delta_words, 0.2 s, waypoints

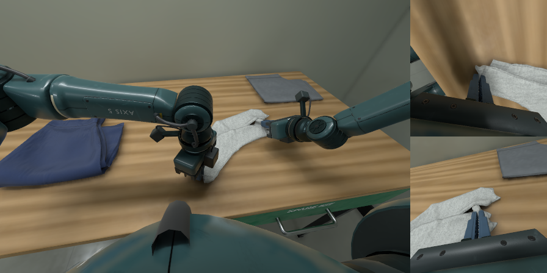R 214 360 415, -28 55 79, 94 1 33, 4. L -17 362 215, 1 100 1, 44 -1 90, 3. Base. Head -9 46. Camera 1191, 0 72 70, 100 0 0

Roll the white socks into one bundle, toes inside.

R left 5 up 17 near 3 tipaway 0 open 1 L right 4 up 17 away 8 tipleft 1 close 1 B500500500 E500499
